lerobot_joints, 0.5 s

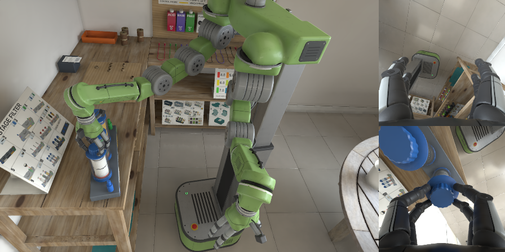R joints -28 57 8 41 50 -134 -69, 620 94 221, 0 0 -100, -84 55 0, 44, tips 18 -30 146, 18 30 147, -18 30 147, -18 -29 146. L joints 73 -43 96 65 106 164 -135, 180 511 221, 0 0 -100, 98 20 0, 126, tips 18 74 147, 18 -74 147, -18 -74 147, -18 74 147. Torso joints 831. Base. Camera 444 788 965, -21 -70 -68, -97 21 8
{"right_j1.pos": -28.3, "right_j2.pos": 57.0, "right_j3.pos": 7.6, "right_j4.pos": 41.0, "right_j5.pos": 49.7, "right_j6.pos": -134.1, "right_j7.pos": -68.7, "right_grip.pos": 35, "right_thumb_x.pos": 18.3, "right_thumb_y.pos": -29.6, "right_thumb_z.pos": 146.4, "right_index_x.pos": 18.4, "right_index_y.pos": 30.0, "right_index_z.pos": 146.9, "right_middle_x.pos": -18.4, "right_middle_y.pos": 29.7, "right_middle_z.pos": 146.8, "right_ring_x.pos": -18.4, "right_ring_y.pos": -29.3, "right_ring_z.pos": 146.2, "left_j1.pos": 72.7, "left_j2.pos": -43.3, "left_j3.pos": 96.4, "left_j4.pos": 64.9, "left_j5.pos": 106.1, "left_j6.pos": 163.8, "left_j7.pos": -135.5, "left_grip.pos": 100, "left_thumb_x.pos": 18.4, "left_thumb_y.pos": 74.0, "left_thumb_z.pos": 146.6, "left_index_x.pos": 18.4, "left_index_y.pos": -74.1, "left_index_z.pos": 146.5, "left_middle_x.pos": -18.4, "left_middle_y.pos": -74.1, "left_middle_z.pos": 146.5, "left_ring_x.pos": -18.4, "left_ring_y.pos": 74.1, "left_ring_z.pos": 146.5, "t1.pos": 831.1, "forward.pos": 0.0, "left.pos": 0.0, "turn_left.pos": 0.0}

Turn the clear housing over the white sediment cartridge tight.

{"right_j1.pos": -28.3, "right_j2.pos": 57.9, "right_j3.pos": 3.8, "right_j4.pos": 45.1, "right_j5.pos": 50.8, "right_j6.pos": -135.6, "right_j7.pos": -123.9, "right_grip.pos": 28, "right_thumb_x.pos": 18.3, "right_thumb_y.pos": -25.6, "right_thumb_z.pos": 145.4, "right_index_x.pos": 18.4, "right_index_y.pos": 23.0, "right_index_z.pos": 144.9, "right_middle_x.pos": -18.4, "right_middle_y.pos": 22.7, "right_middle_z.pos": 144.8, "right_ring_x.pos": -18.4, "right_ring_y.pos": -24.3, "right_ring_z.pos": 145.2, "left_j1.pos": 72.7, "left_j2.pos": -43.3, "left_j3.pos": 96.4, "left_j4.pos": 64.9, "left_j5.pos": 106.1, "left_j6.pos": 163.8, "left_j7.pos": -135.5, "left_grip.pos": 100, "left_thumb_x.pos": 18.4, "left_thumb_y.pos": 74.0, "left_thumb_z.pos": 146.6, "left_index_x.pos": 18.4, "left_index_y.pos": -74.1, "left_index_z.pos": 146.5, "left_middle_x.pos": -18.4, "left_middle_y.pos": -74.1, "left_middle_z.pos": 146.5, "left_ring_x.pos": -18.4, "left_ring_y.pos": 74.1, "left_ring_z.pos": 146.5, "t1.pos": 831.2, "forward.pos": 0.0, "left.pos": -0.2, "turn_left.pos": 0.0}
